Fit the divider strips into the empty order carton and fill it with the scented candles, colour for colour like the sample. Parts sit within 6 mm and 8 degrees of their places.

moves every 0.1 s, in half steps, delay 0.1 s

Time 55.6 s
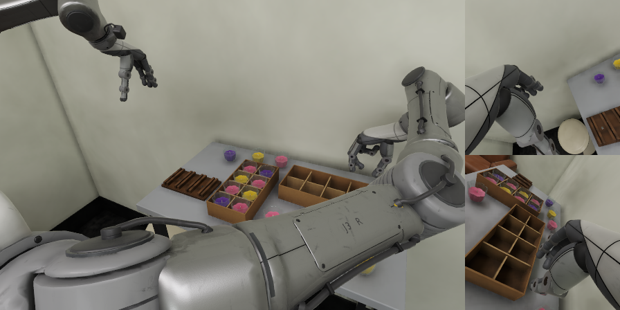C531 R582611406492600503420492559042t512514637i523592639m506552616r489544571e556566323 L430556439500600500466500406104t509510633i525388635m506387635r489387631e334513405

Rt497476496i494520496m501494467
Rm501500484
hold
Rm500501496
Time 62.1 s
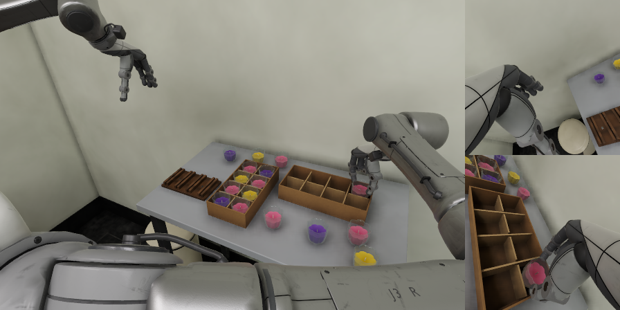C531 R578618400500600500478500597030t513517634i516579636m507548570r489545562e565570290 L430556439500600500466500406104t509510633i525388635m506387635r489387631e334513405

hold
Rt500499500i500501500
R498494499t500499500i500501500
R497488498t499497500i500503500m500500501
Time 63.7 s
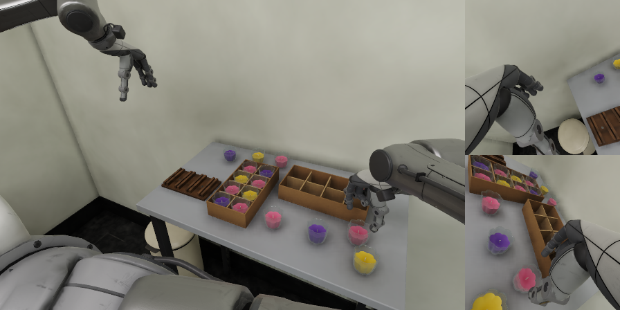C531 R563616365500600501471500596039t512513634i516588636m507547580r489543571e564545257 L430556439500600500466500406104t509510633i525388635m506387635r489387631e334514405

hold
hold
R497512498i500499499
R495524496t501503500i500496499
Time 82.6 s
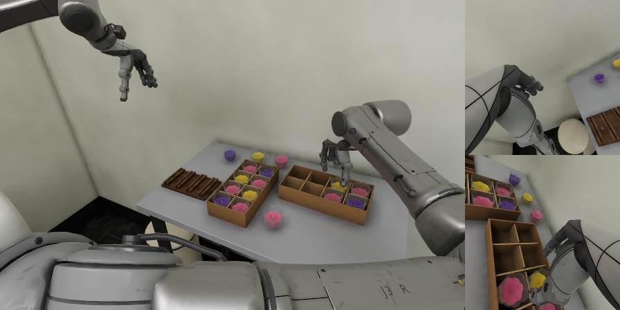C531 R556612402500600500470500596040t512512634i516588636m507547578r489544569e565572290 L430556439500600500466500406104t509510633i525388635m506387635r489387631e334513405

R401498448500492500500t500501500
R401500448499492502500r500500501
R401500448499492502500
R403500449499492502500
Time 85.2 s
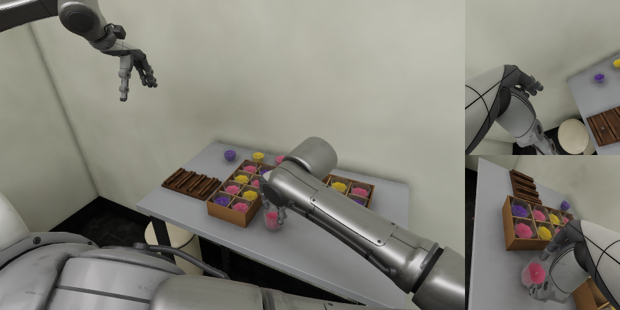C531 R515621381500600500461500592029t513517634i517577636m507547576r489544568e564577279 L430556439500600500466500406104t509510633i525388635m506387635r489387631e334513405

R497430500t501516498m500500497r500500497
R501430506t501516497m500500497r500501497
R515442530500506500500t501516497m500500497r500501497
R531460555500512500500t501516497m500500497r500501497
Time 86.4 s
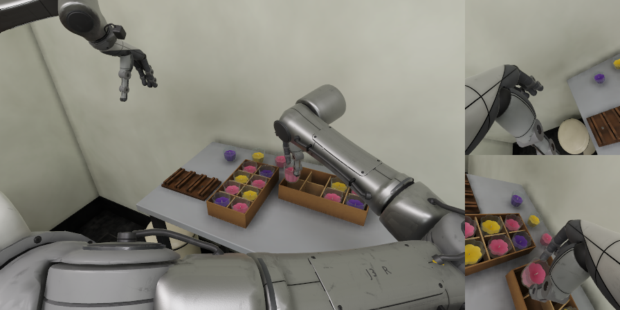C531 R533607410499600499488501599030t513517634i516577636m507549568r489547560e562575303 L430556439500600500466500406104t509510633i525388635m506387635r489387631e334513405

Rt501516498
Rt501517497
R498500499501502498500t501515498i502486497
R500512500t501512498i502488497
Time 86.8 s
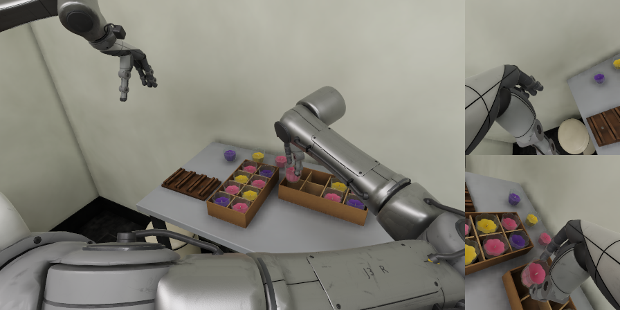C531 R533607411500600499488501599029t513517634i516577636m507549568r489547560e562576303 L430556439500600500466500406104t509510633i525388635m506387635r489387631e334513405

R500526500t500511499i501489498
R498536499t500510499i501491498
R498536499t500509499
R500532497t500509499i501492498m500500501
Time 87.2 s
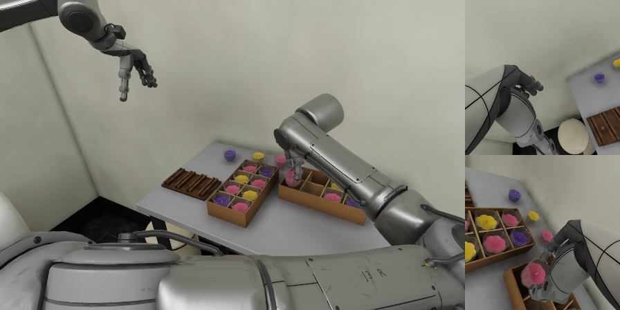C531 R533613411500600500488500599030t513517634i516577636m507549568r489547560e561579302 L430556439500600500466500406104t509510633i525388635m506387635r489387631e334513405

R498526499t500508499i501492499r500499501
R497514498t500508499i501493499m500500502
Rt500508499r500499502
Rt500507500m500499501
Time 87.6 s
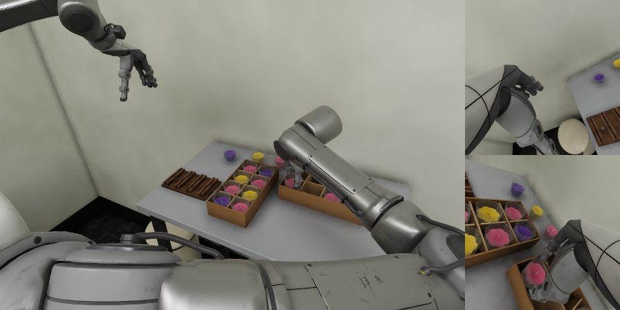C531 R533618411500600500489500599030t513517634i516578636m507549569r489546561e560582302 L430556439500600500466500406104t509510633i525388635m506387635r489387631e334513405

Rt500507500m500499501
R498498499t500506499i500494499
Rt500502500i500498500m500501500
R498500499t500500499i500501500
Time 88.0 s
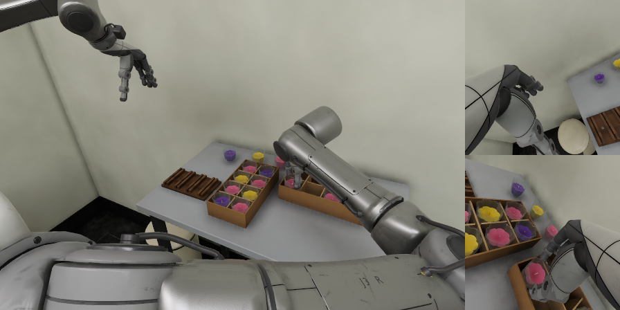C531 R533618411500600500489500599030t513516634i516578636m507548571r489546562e560582302 L430556439500600500466500406104t509510633i525388635m506387635r489387631e334513405

R498500499
Rt500499500i500501500
R498496499502500501500t500499500i500501500
R497490500t499496500i500503500
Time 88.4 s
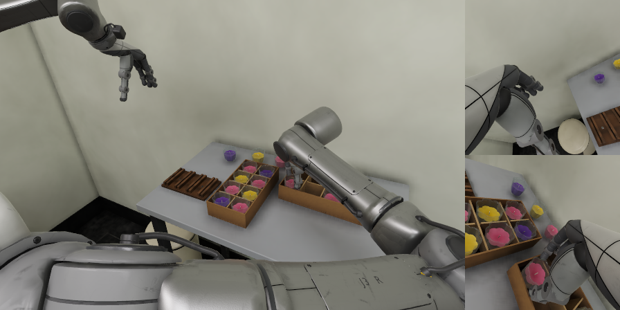C531 R533618411500600500489500599033t513515634i516580636m507549570r489546562e560582302 L430556439500600500466500406104t509510633i525388635m506387635r489387631e334513405

R491476505t499494500i500508500m500499503r500499502
R482462516t499496500i500508499m500499505r500498505
R461464540t500499500m500499507r500499506
R442476564t500502500i500502500m500499506r500499505
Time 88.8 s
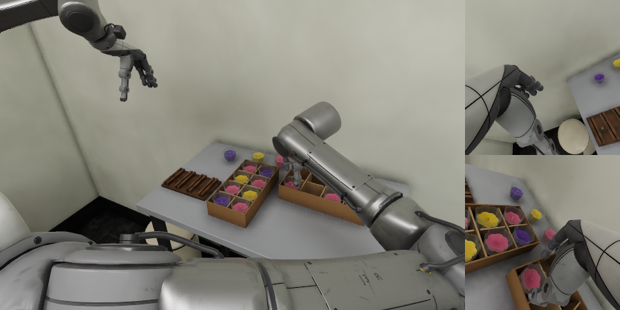C531 R531613413500600500489500599041t512510634i516587635m507548574r489544566e559580307 L430556439500600500466500406104t509510633i525388635m506387635r489387631e334513405

R429488577500498500500r500500504
R427494580t500502500m500500502
R427496580501498498500
R424498580m500500501
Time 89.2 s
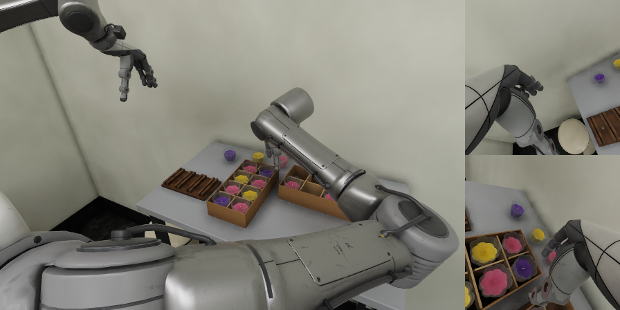C531 R517612429499600499488500599039t512513634i516589636m507547579r489544571e550582326 L430556439500600500466500406104t509510633i525388635m506387635r489387631e334513405

R427498580501498498500
R427498580
R427498580
R427498580503498500500
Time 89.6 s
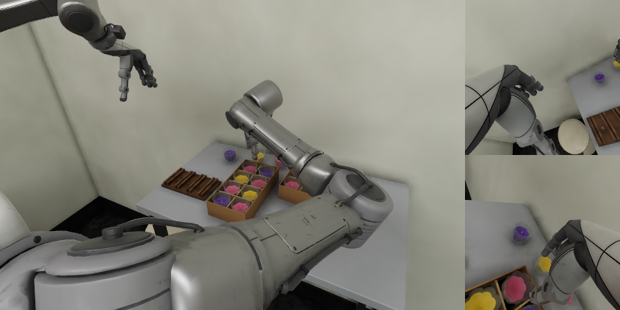C531 R503612446500600499486501599039t512513634i516588636m507547580r489544571e537582344 L429556439500600500466500406104t509510633i525388635m506387635r489387631e334513405

R432502574
R440510567503498500500
R457522548
R475530529
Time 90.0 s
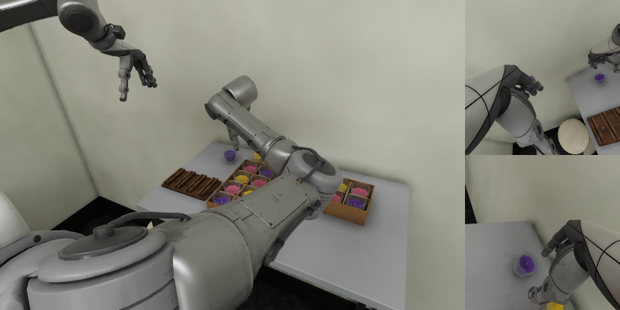C531 R489613462500600499485501599039t512513634i516588636m507547580r489544571e523580356 L429556439500600500466500406104t509510633i525388635m506387635r489387631e334513405

R490522510
hold
hold
R502498497
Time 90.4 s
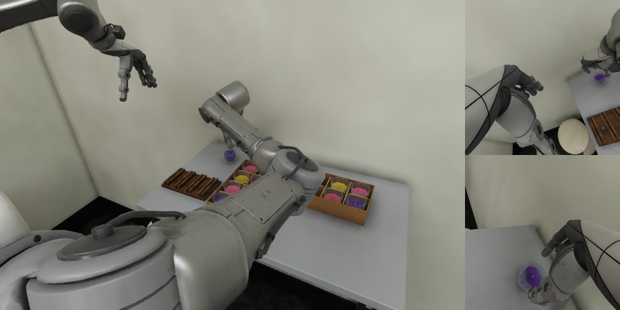C531 R487617464500600500485500599039t512513634i516588636m507547580r489544571e521582357 L429556439500600500466500406104t509510633i525388635m506387635r489387631e334513405

hold
hold
R502498497
R502498497
hold
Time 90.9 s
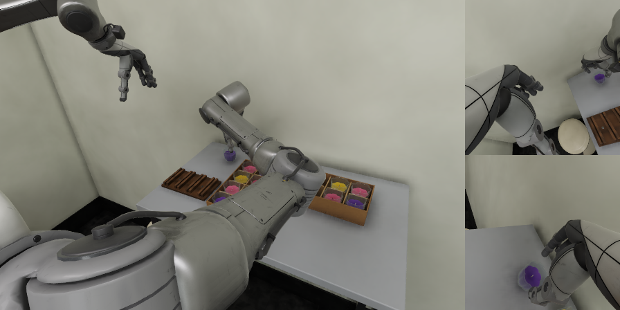C531 R487617464500600500485500599039t512513634i516588636m507547580r489544571e521582357 L429556439500600500466500406104t509510633i525388635m506387635r489387631e334513405

hold
R500512497t500502500i500497500
R500524497t500503500i500495500
R501524496i500495500
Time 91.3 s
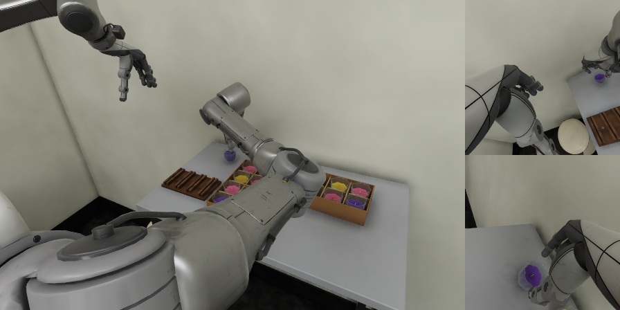C531 R487620464500600500485500599036t513514634i516586636m507547580r489544571e521583356 L429556439500600500466500406104t509510633i525388635m506387635r489387631e334513405

R501514496t500502500i500495500
Rt500502500i500494500
Rt500502500i500494500
Rt500503500i500497500
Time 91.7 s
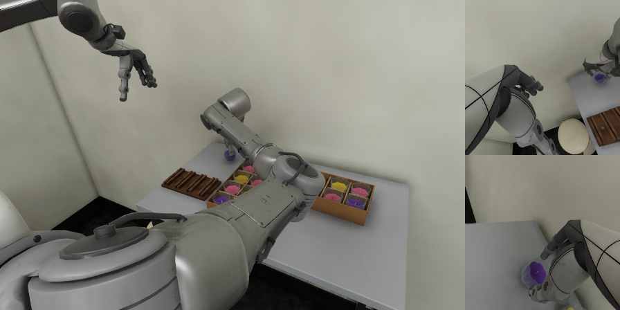C531 R487622464500600500485500599031t513516634i516580636m507547580r489544571e521584356 L429556439500600500466500406104t509510633i525388635m506387635r489387631e334513405

Ri501496499
Rt500508499i501491498m500500498r500500498
Rt501514498i502486497m500500496r500500497
Rt501514498i501486497r500500497
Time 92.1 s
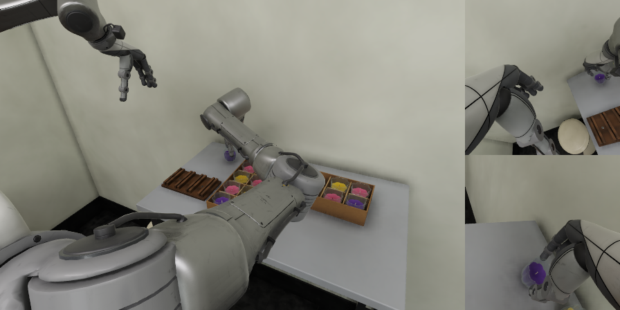C531 R487622464500600500485500599029t513517634i517578635m507547578r489544569e521584356 L429556439500600500466500406104t509510633i525388635m506387635r489387631e334513405

R500494497t501515498i501485497m500500497r500500497
R500472497t501515498m500500497r500500497e501480508
R501448498t501515498m500500497r500500497
R502432497t501515498m500500497r500501497
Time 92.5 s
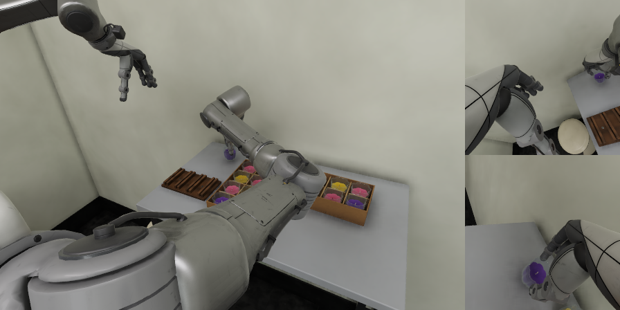C531 R488615464500600500485500599029t513517634i516578635m507547573r489544565e522581357 L429556439500600500466500406104t509510633i525388635m506387635r489387631e334513405

R503432492t501515498m500500497r500501497
R523440477t501515498m500500497r500501497
R547458463t501515498m500500497r500501497
R570478446t501515498m500501498
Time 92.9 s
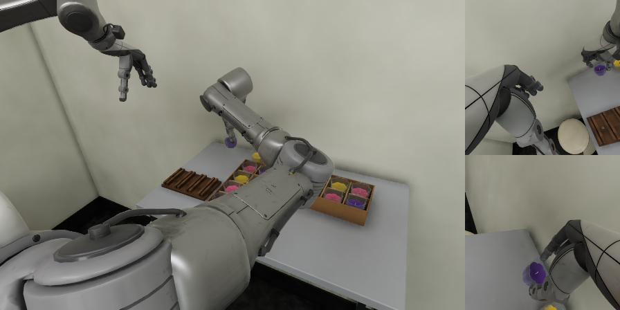C531 R492606460500600501485499599029t513517634i516578635m507547570r489545561e527576355 L429556439500600500466500406104t509510633i525388635m506387635r489387631e334513405

R584490436t501515498m500501498r500501499
R590498431t501515498m500501499
R591498429t501515498m500501499e565498434
R588500430t501515498
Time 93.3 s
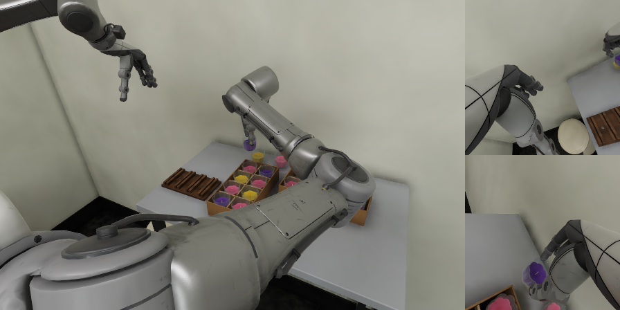C531 R512604445500600501485499599030t513517634i516578635m507549568r489546560e541578341 L429556439500600500466500406104t509510633i525388635m506387635r489387631e334513405

R588498430t501515498
R590498431t501515498
R589498432t501515498
R584500436t500515498
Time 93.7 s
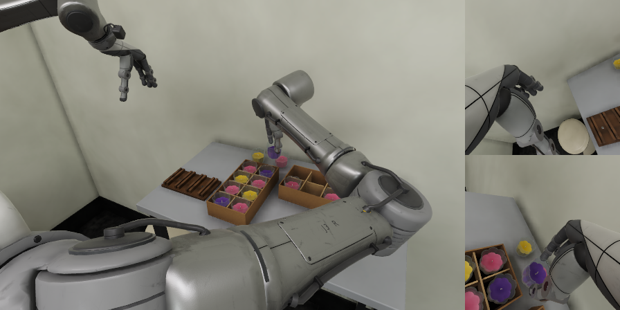C531 R528605433500600501485499599030t513517634i516578635m507549568r489546560e553577325 L430556439500600500466500406104t509510633i525388635m506387635r489387631e334513405

R574502441t500515498
R558510452t500515498
R540514465t500515498
R519512482t500515498
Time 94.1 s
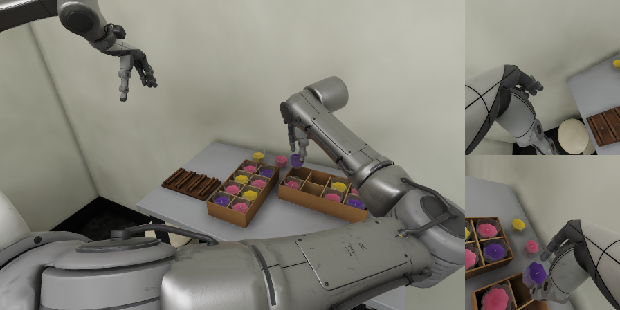C531 R540607423500600501485499599030t513517634i516578635m507549568r489546560e558576313 L430556439500600500466500406104t509510633i525388635m506387635r489387631e334513405

Rt500515498
Rt500515498
Rt500515498
R498496499t500515498
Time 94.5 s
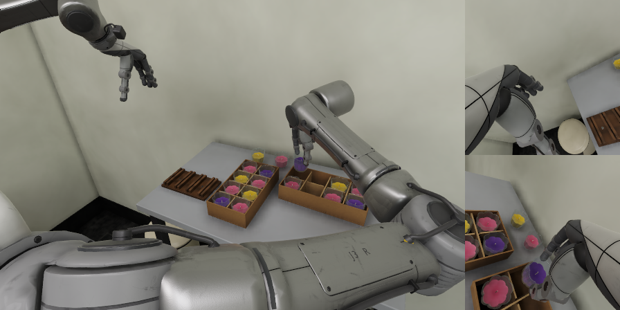C531 R541607423500600500485500599030t513517634i516578635m507549568r489546560e558577313 L430556439500600500466500406104t509510633i525388635m506387635r489387631e334513405

Rt500515498
R498496499t500515498
R496496499t500515498
Rt500515498
Rt500515498
R498496499t500515498
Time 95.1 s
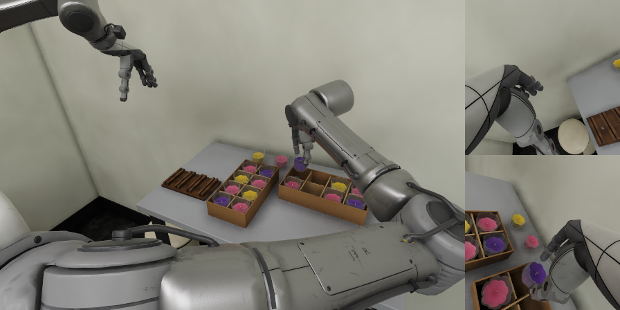C531 R541607423500600500485500599030t513517634i516578635m507549568r489546560e558576313 L430556439500600500466500406104t509510633i525388635m506387635r489387631e334513405

Rt500515498
R498504499t500512498i502488498
R497520498t500510499i502490499
R498532496t499509499i501491499
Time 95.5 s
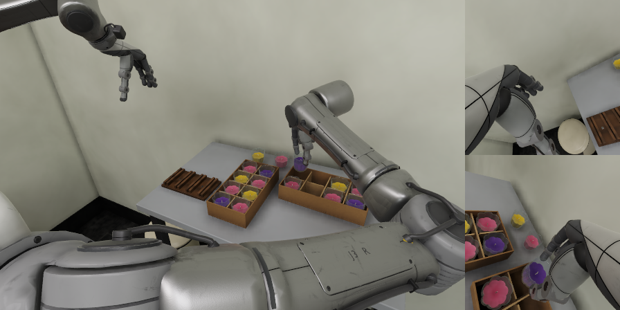C531 R541609423500600500485500599030t513517634i517578635m507549568r489546560e558577313 L430556439500600500466500406104t509510633i525388635m506387635r489387631e334513405

R498538496t499508499i500492499
R498534499t499507499
R498530499t499507499i501493498m500500501r500500501
R498518499t499507500i501493499
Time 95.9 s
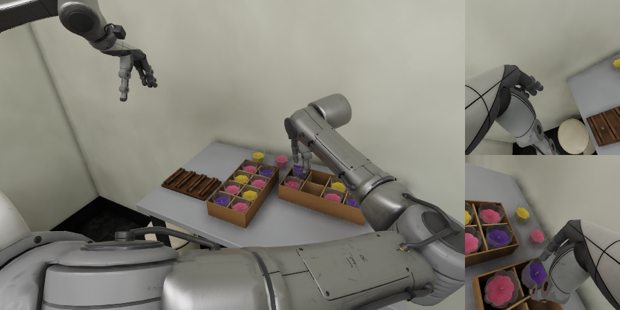C531 R541616423500600500485500599031t513517634i516578636m507549568r489546561e557581312 L430556439500600500466500406104t509510633i525388635m506387635r489387631e334513405

R497508498t499507499i501494499m500499502
Rt500507499r500499501
Rt500506499
Rt499506499m500500501r500499501
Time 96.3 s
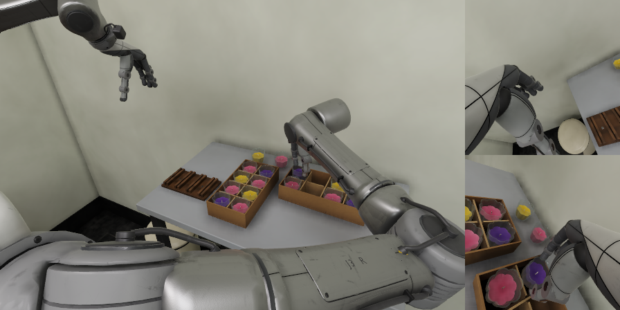C531 R541618423500600500485500599030t513517634i516578636m507548570r489545562e557582312 L430556439500600500466500406104t509510633i525388635m506387635r489387631e334513405

R498498499t499503500i500497500
R498500499t500501500i500501500m500500499r500501499
Rt500499500m500500499r500501499
hold
Rt500499500i500501500
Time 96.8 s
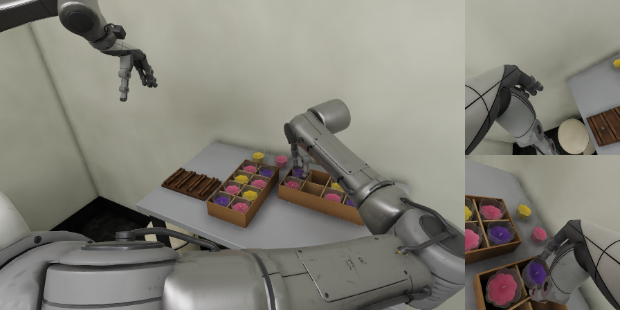C531 R541618423500600500485500599032t513515634i516580636m507548569r489546561e557582312 L430556439500600500466500406104t509510633i525388635m506387635r489387631e334513405

R498494499t500499500i500502500m500500501r500499501
R496482505t499495500i500508500m500499506r500498505
R492466517i500508500m500500507r500498507
R481462541500496500500t500498500m500500507r500499506
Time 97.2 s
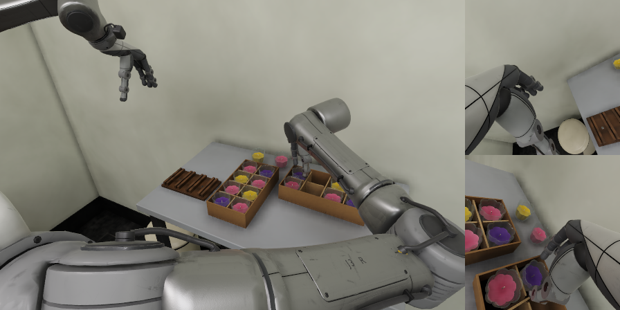C531 R541616424500600500485500599037t512513634i516585636m507547573r489544565e557581314 L430556439500600500466500406104t509510633i525388635m506387635r489387631e334513405

R469472572500490500500t500501500m500500505r500500504
R463488593500484500500r500500503
R460498599500482500500
R467512581501484498500t500501500
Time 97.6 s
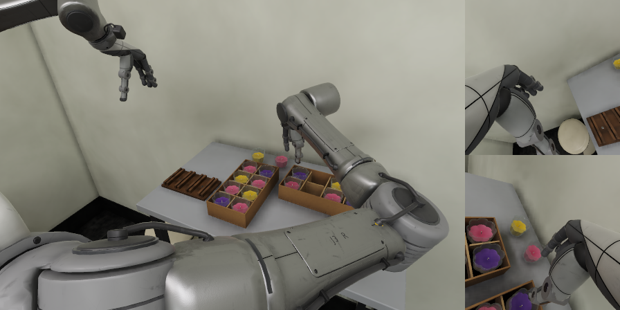C531 R535612439499600499477500597039t512512634i516588636m507547579r489544571e548578331 L430556439500600500466500406104t509510633i525388635m506387635r489387631e334513405

R478526554501490498500
R489528527m500500501
R497516508
hold
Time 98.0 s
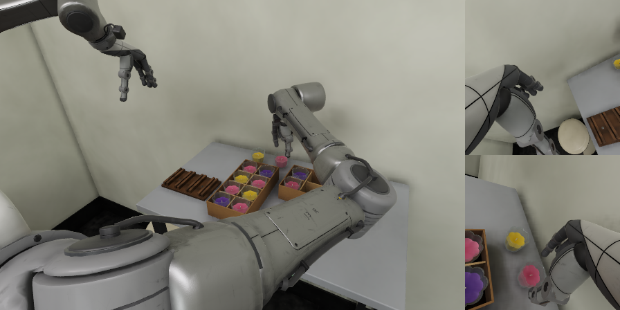C531 R531617449500600499471501596039t512513634i516588636m507547580r489544571e542579339 L429556439500600500466500406104t509510633i525388635m506387635r489387631e334513405

hold
hold
R498512499t500502500i500497500
R497524498t500503500i500495500
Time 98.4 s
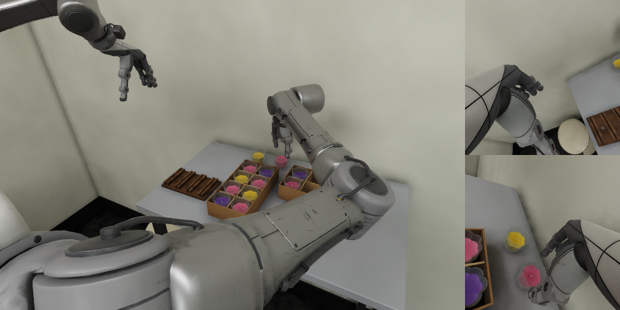C531 R531617449500600500471500596039t512513634i516588636m507547580r489544571e542579339 L429556439500600500466500406104t509510633i525388635m506387635r489387631e334513405

R498524496i500495500
R498512496t500502500i500495500
Rt500502500i500495500
R497500498t500502500i500494500
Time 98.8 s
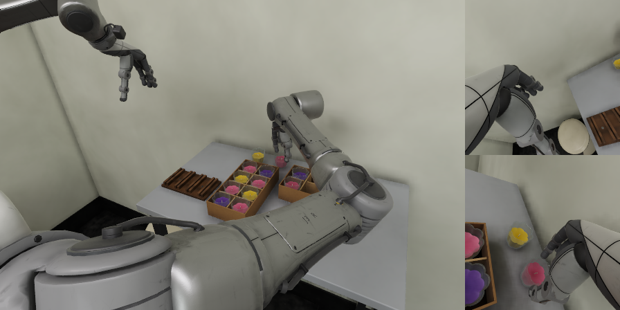C531 R531621449500600500471500596033t513516634i516582636m507547580r489544571e542581338 L430556439500600500466500406104t509510633i525388635m506387635r489387631e334513405

R498498499t501503500i500498500
Rt500502500i500496499
Rt500508499i501491498m500500498r500500498
Rt501513498i502486497m500500496r500500497
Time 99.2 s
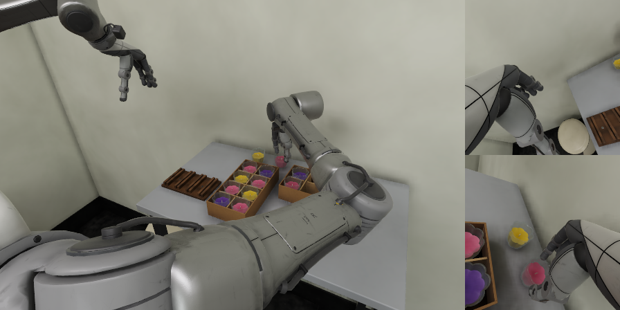C531 R531621449500600500471500596031t513516634i516579635m507547580r489544571e542581338 L429556439500600500466500406104t509510633i525388635m506387635r489387631e334513405

Rt501515498i502486497r500500497
R500494497t501515498i502485497m500500497r500500497
R498474496t501515498i501485497m500500497r500500497
R497452498t501515498m500500497r500500497e504472508
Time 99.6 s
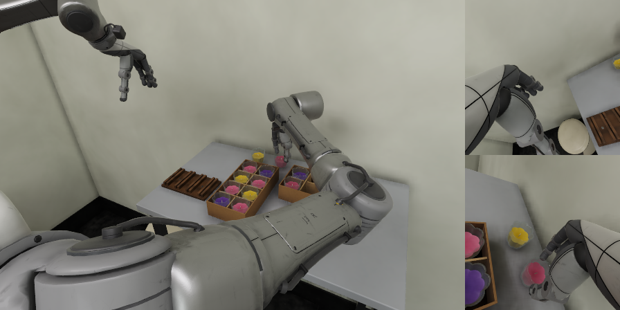C531 R531621449500600500471500596029t513517634i517578635m507547576r489544567e542580338 L430556439500600500466500406104t509510633i525388635m506387635r489387631e334513405

R498434499t501515498m500500497r500501497
R502432494t501515498m500500497r500501497
R512440479t501515498m500500497r500501497
R525456459t501515498m500500497r500501497
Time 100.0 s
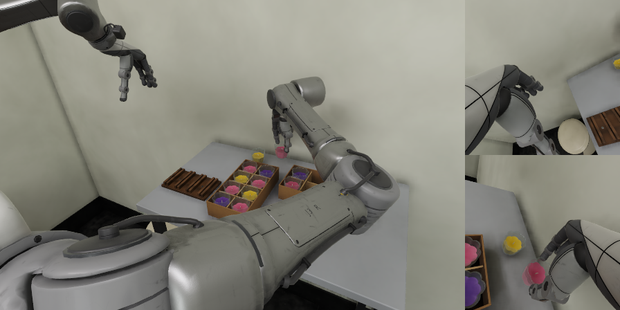C531 R531609449500600500471500596029t513517634i516578635m507547572r489545563e545574338 L429556439500600500466500406104t509510633i525388635m506387635r489387631e334513405

R544474435t501515498m500500497
R552488418t501515498m500501498r500501499
R556496409t501515498
R556498409t501515498m500501499
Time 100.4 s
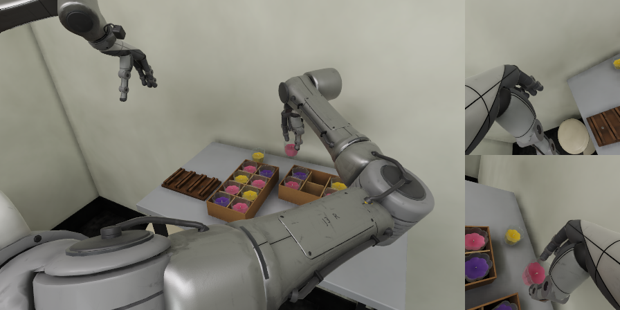C531 R540604435500600500471500596029t513517634i516578635m507548568r489546560e554573324 L430556439500600500466500406104t509510633i525388635m506387635r489387631e334513405

R551500416t501515498
R547502425t501515498
R536510442t501515498
R525514459t501515498
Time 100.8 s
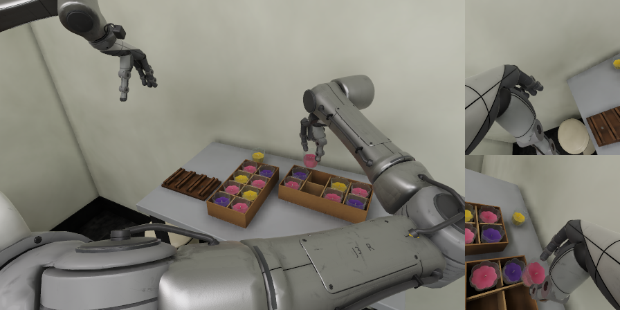C531 R551605419500600500471500596030t513517634i516578635m507548568r489546560e561573308 L430556439500600500466500406104t509510633i525388635m506387635r489387631e334513405

R512512479t501515498
Rt501515498
Rt501515498
Rt501515498
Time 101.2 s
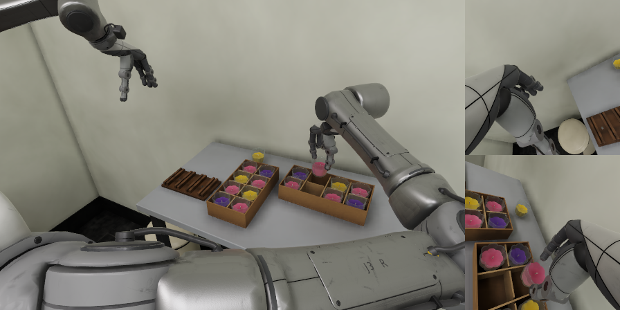C531 R553607415500600500471500596030t513517634i516578635m507548568r489546560e561573306 L430556439500600500466500406104t509510633i525388635m506387635r489387631e334513405

Rt501515498
Rt501515498
R497504498t500512498i501489498
R497520498t500510499i501490499
R497534498t500509499i501491499
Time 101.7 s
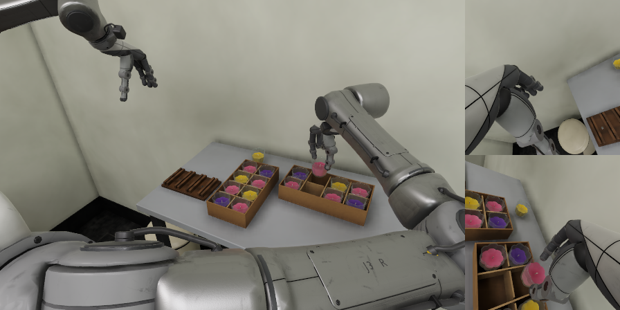C531 R553608415500600500471500596030t513517634i516578635m507548568r489546560e561574305 L430556439500600500466500406104t509510633i525388635m506387635r489387631e334513405

R498540499t500508499i501492499
R498536499501500498500t500507499
R498532499t500507499i501493499m500500501r500500501
R497522498t500507500m500500502
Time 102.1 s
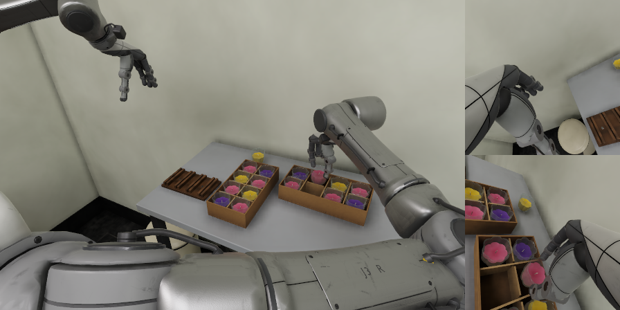C531 R553616415500600500471500596031t513517634i516579636m507548568r489546560e560578305 L430556439500600500466500406104t509510633i525388635m506387635r489387631e334513405

Rt500506500
Rt500506499i501494499r500499501
Rt500506499m500499501
Rt500507499r500500501
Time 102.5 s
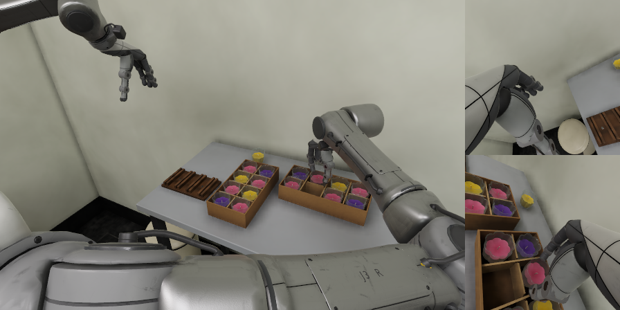C531 R553619415500600500471500596031t513517634i517579636m507548570r489545562e560579304 L430556439500600500466500406104t509510633i525388635m506387635r489387631e334513405

R498498499t500503500i500497500
R498500499t500500501i499500500m500501499r500500499
Rt500499500i500501500r500500499e499496504
hold
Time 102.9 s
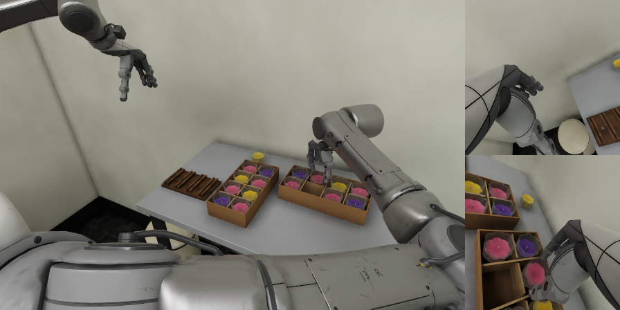C531 R553619415500600500471500596033t513515634i516580636m507548569r489546562e560579304 L430556439500600500466500406104t509510633i525388635m506387635r489387631e334513405

Rt500499500i500501500
R497494498i500502500
R494482501t499496500i500506500m500500501r500500501
R489466507t499496500i500508500m500499505r500499505
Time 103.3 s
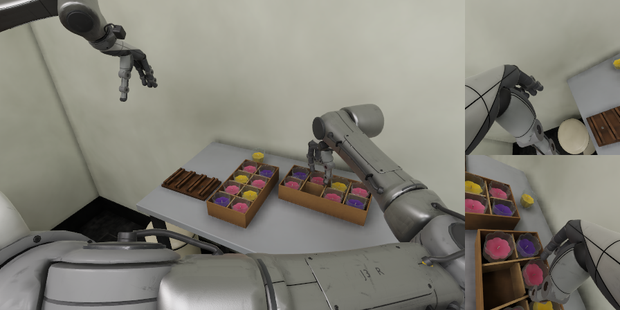C531 R553618415500600500471500596036t512514634i516582636m507549569r489546562e561578304 L430556439500600500466500406104t509510633i525388635m506387635r489387631e334513405

R473460525t500498500m500500506r500499506
R450466547m500500506r500499506
R431480565t500502500m500499505r500499505
R422490576m500499504
